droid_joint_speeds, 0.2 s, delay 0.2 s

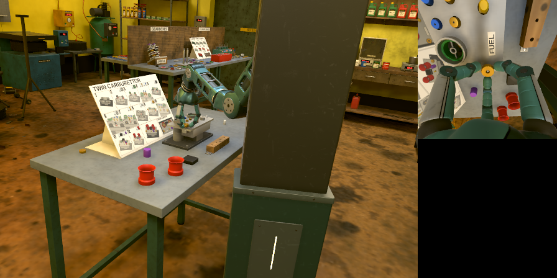R joints -43 26 86 -6 -72 -172, 459 335 112, 1 0 -100, -83 -56 -1, 28, tips 0 -22 152, 20 11 152, -19 11 152. Torso joints 816. Base. Camera -865 132 545, 94 7 -35, 10 -99 7

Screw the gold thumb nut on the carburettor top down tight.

[-0.16, 0.08, -0.12, -0.77, -0.21, 1.16, 0.95, 0.000, 0.006, -0.004, -0.016, -0.011, -0.008, 0.016, -0.009, -0.009, 0.000, 0.000, 0.000, 0.00]
